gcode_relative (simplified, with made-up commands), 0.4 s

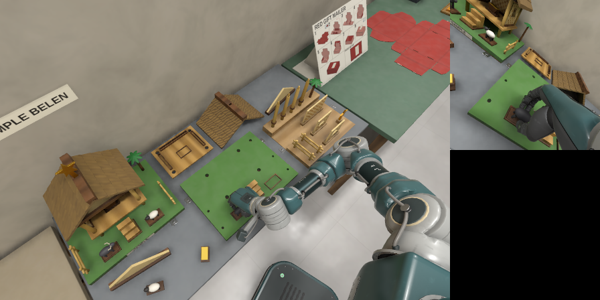R 416 -123 54, 1 0 -100, 97 -25 1, 23, tips 15 28 124, 24 66 125, 6 66 125, -9 41 57, -21 38 54. Base. Camera 302 111 897, 30 -42 -86, -84 -54 -2

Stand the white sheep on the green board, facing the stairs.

G91 G1 X-0.3 Y0.0 Z49.0 A0.0 B0.0 C0.0 S46.3
M100 (thumb) -0.1 -10.4 -0.1
M100 (index) 0.0 10.4 0.0
M100 (middle) 0.0 10.4 0.0
M100 (ring) 0.2 -1.1 6.7
M100 (little) -0.7 0.3 4.4
